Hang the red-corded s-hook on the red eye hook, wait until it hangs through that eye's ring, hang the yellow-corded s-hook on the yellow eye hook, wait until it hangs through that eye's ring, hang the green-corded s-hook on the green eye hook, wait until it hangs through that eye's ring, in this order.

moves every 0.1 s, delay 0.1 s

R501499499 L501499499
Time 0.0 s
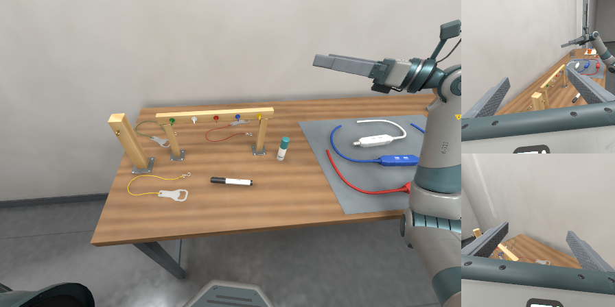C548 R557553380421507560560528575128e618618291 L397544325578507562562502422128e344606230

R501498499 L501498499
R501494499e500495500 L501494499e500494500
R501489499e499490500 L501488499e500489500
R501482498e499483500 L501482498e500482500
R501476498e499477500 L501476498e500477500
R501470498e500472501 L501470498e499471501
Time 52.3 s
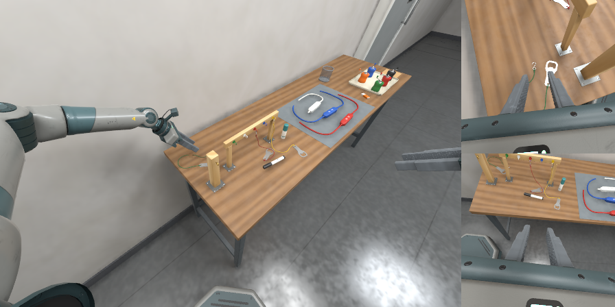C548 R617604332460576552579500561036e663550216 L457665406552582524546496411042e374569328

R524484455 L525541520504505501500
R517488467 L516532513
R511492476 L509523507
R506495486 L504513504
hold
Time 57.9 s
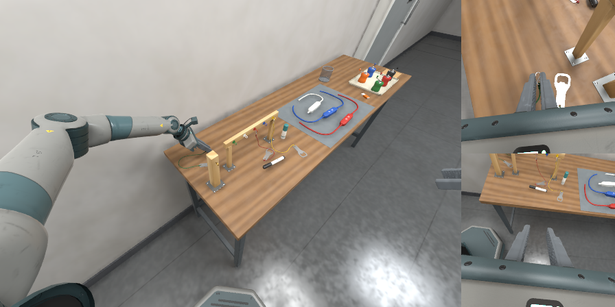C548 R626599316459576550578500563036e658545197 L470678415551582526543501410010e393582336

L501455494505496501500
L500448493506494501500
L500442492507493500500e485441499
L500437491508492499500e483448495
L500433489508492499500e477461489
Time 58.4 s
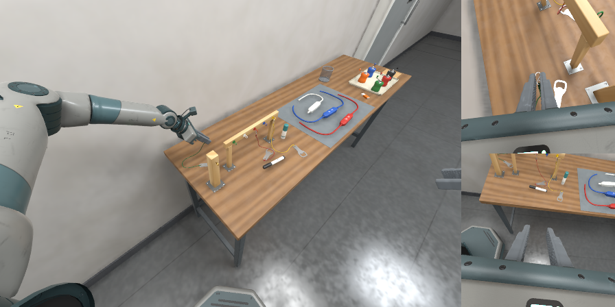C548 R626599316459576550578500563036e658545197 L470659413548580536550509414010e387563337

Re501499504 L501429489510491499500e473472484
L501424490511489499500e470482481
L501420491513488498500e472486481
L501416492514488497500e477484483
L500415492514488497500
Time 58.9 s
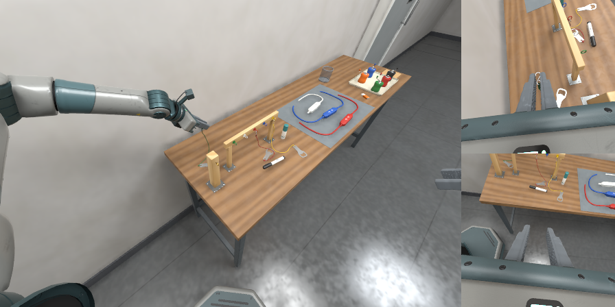C548 R626600316459576550578500563036e658545197 L471632409543573553561520423010e377551331

L500414492514488497500
L500414493513488497500e489480490
L500414494513489497500e495475493
L499414494512489497500e499472495
L499415495512490497500e502470496
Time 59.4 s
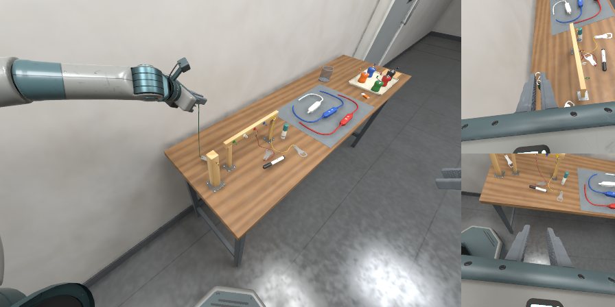C548 R626599317459576550578500563036e658545197 L471598407536560571573530438010e370544326

L499415495512490496500e503469496
L500415496511490496500e505467497
L500416496510491496500e509467498
L503420494509491496500e512467500
L506425492509491496500e517467502
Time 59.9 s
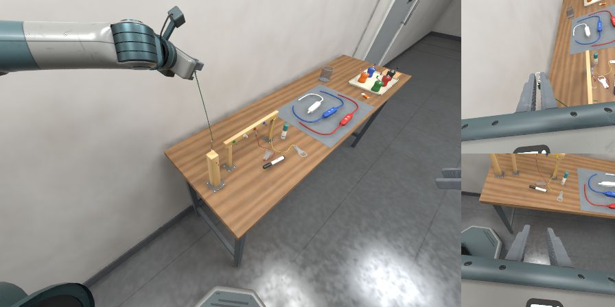C548 R626599317459576550578500563036e658545197 L472565405528547584582534453010e371531324

L512432488509491496500e522467505
L519439484508492496500e528468508
L526448479507492496500e534469511
L532456474506492496500e541469513
L538464470505492496500e550468515
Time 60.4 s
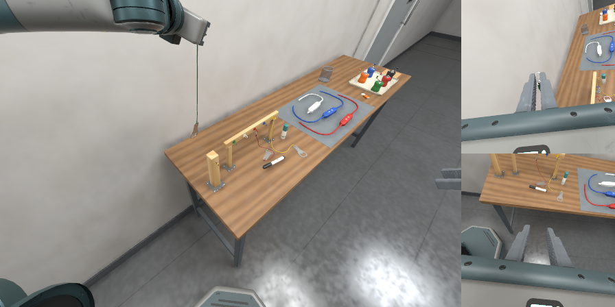C548 R626600317459576550578500563036e658545198 L479541400520537591588533467010e379518326

L544472465505492497500e559466516
L550482461504492497500e568462514
L554492458503493497500e576466514
L555503458502493497500e581475514
L552512460501493497500e582483513
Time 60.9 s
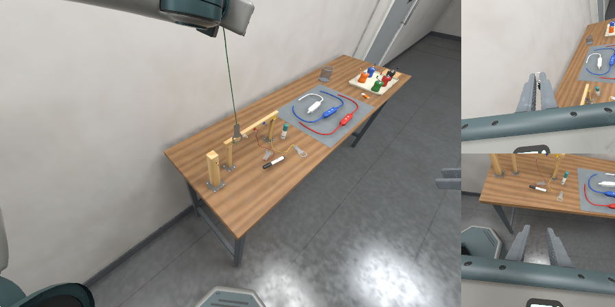C548 R626599317459576550578500563036e658545198 L497532386512531594592531478010e402504331

L547521464501492497500e581479505
L541529468500492497500e579471494
L534537473499492497500e575472488
L527546477498493497500e571479487
L520554482498492497500e567489490
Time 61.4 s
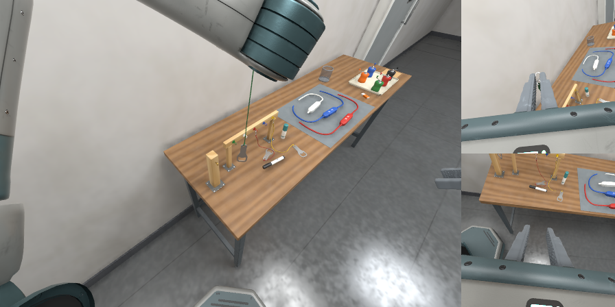C548 R626599317459576550578500563036e658545198 L515542374504530595595527488010e432495332

L513562488497492497500e562502495
L506569494496492498500e557511499
L500574501496492498500e550521504
L495576507495492498500e540533512
L491576512495492498500e530544519
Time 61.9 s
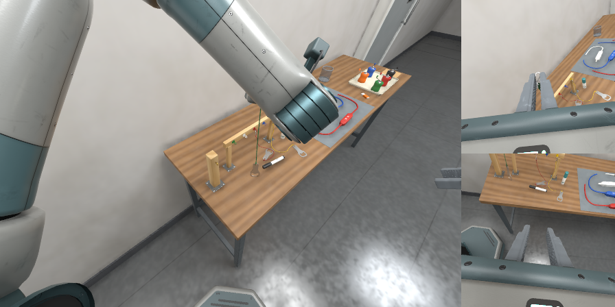C548 R625599317459576550578500563036e657545198 L519568371494534594597524497010e456495330

L489575515495492498500e521551523
L487575517495491498500e517555523
L488574518495491498500e514556521
L488574517494491499500e510560520
L488573517494491499500e504564520
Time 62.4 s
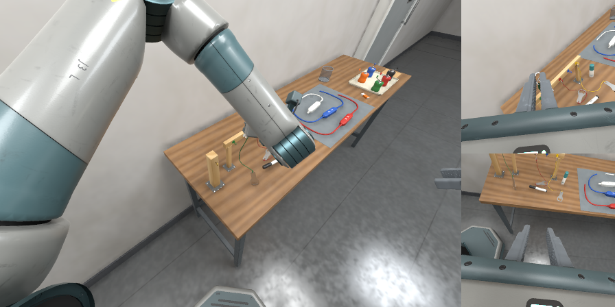C548 R625600317459576550578500563036e658545198 L516598378484540590597521508010e465513338

L488573517495492499500e504566517
L488571517496493499500e504561513
L487569516496494499500e505557509
L489564513497495499500e505551506
L491559509497495499500
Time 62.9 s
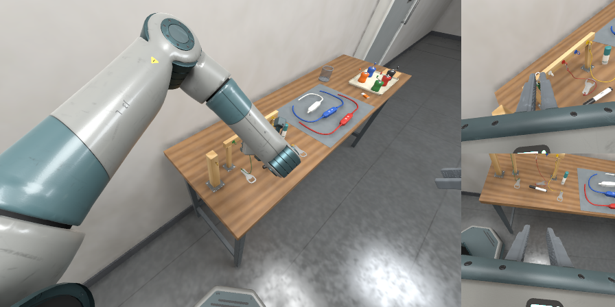C548 R625599317459576550578500563036e657545197 L512626385475546585596522517010e467537344

L493553506498496500500
L494546503498497500500
L494538503
L494530503
L494523503
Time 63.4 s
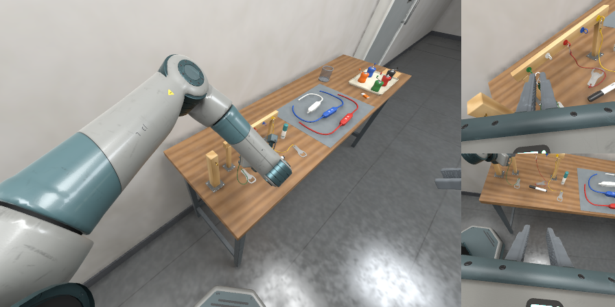C548 R625599316459576550578500563036e657545197 L509646388470548583595522521010e469554345

L494516503
Le495513501
L497504501
L498501500
hold
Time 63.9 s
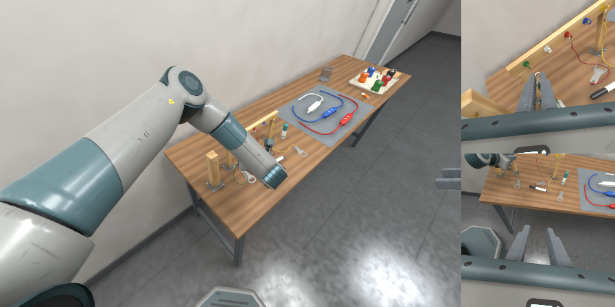C548 R625599316459576550578500563036e657545197 L508651389471549582595522521010e467560345

hold
hold
L499499499500499500500
L498498500
L497496503
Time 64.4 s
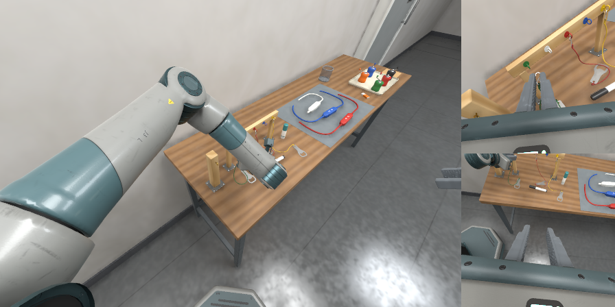C548 R625599317459576550578500563036e657545197 L508651389470548582595522521010e467560345

L496493507500499499500
L495490511
L494490512
L493491510
L493493507
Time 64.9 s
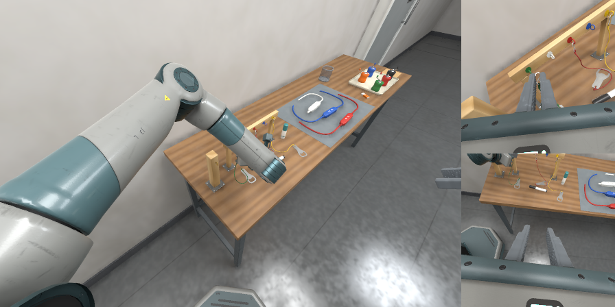C548 R625599317459576550578500563036e657545197 L507649393470549582595521522010e465558346

L493495504
L494498501
L494499498
L495501496
L495501495
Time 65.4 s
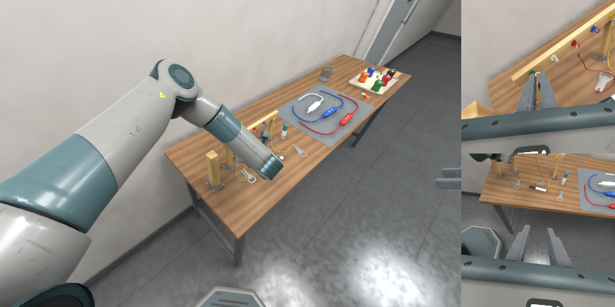C548 R625599316459576550578500563036e657545197 L505648394470549582595521522010e463557347

L496502495501499500500
L497502495503497501500
L498502495505496502500
L499501496506496502500
L500500496505497502500
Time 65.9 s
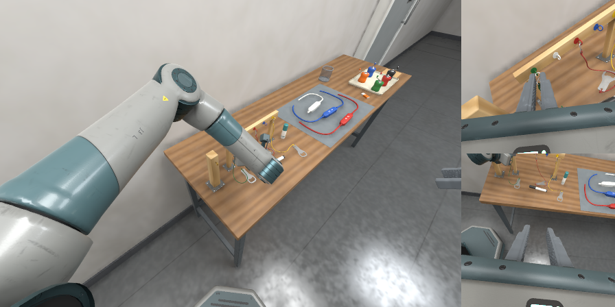C548 R625599317459576550578500563036e658545197 L504649392467546582594522526010e464559346

hold
L499499498
hold
hold
hold
L499499499500500500515
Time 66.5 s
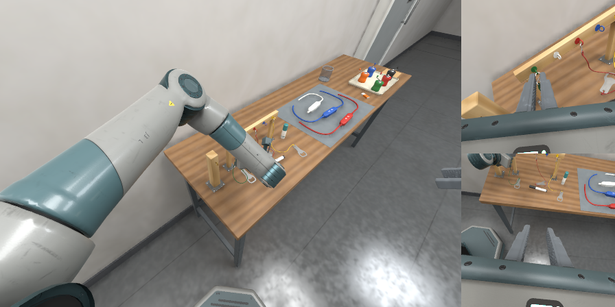C548 R625599317459576550578500563036e657545197 L504649392465542583593522528010e467561345

L499499499500500500510
hold
hold
L499499499500500500513
hold
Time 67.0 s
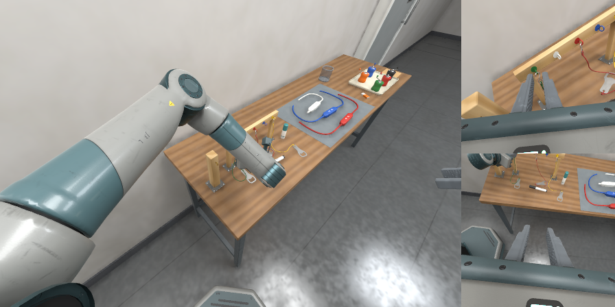C548 R625599317459576550578500563036e657545197 L504649392465542583593522528020e467561345

hold
hold
L499498498
L502496495500500499500
L507491490499500499507e507493498
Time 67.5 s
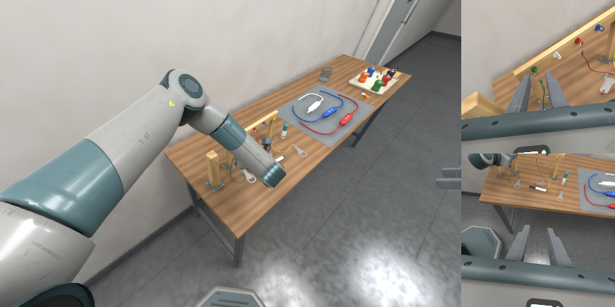C548 R625599317459576550578500563036e657545197 L504649392465543583593522528033e467561345

Re501500503 L513482483495500497500e505482500
L519471478490500496516
L521462475485500493500
L522455474481500492506
L522452475480500491500
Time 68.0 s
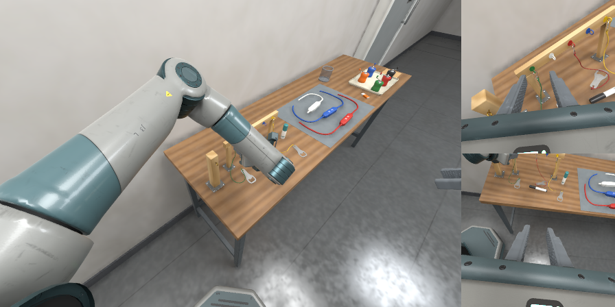C548 R625599316459576550578500563036e657545197 L509642386467551579594521526050e467554345

L521452477480500491500
L517460481483500493500
L513469486487500495500
L508482491492500497500
L503490495
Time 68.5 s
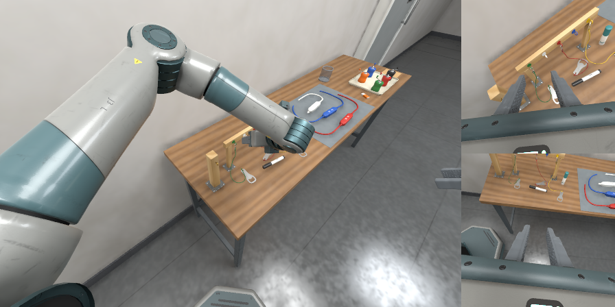C548 R625599317459576550578500563036e658545197 L517626378473572564596517522056e460540346

hold
hold
hold
hold
hold
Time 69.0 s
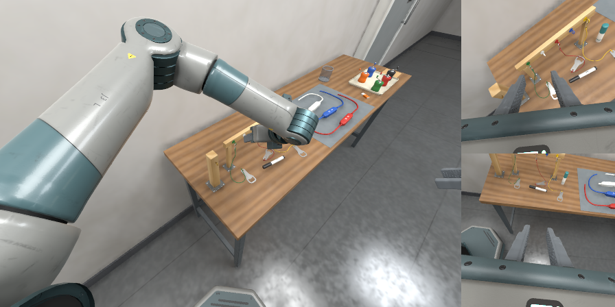C548 R625599317459576550578500563036e657545197 L518623377474574562596517521056e459538346

hold
hold
hold
hold
hold
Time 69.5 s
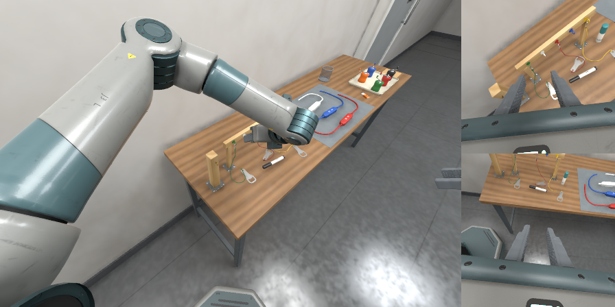C548 R625599317459576550578500563036e657545197 L518623377474574562596517521056e459538346

hold
hold
hold
hold
hold
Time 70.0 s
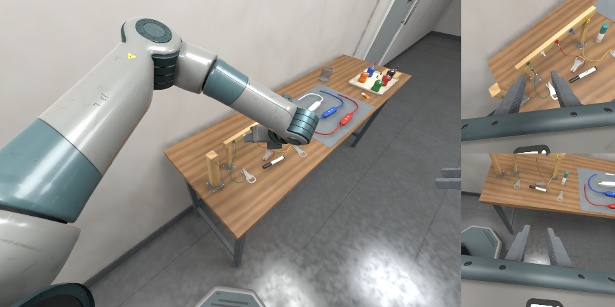C548 R625599317459576550578500563036e657545197 L518623377474574562596517521056e459538346

hold
hold
hold
hold
hold
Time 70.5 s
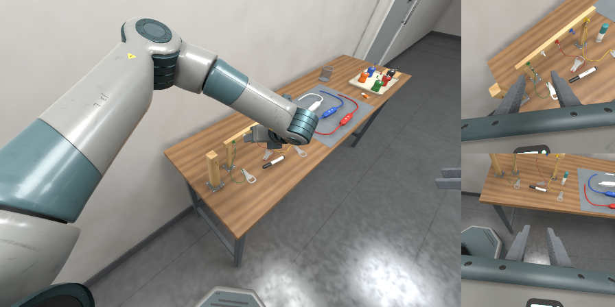C548 R625599317459576550578500563036e657545197 L518623377474574562596517521056e459538346

done
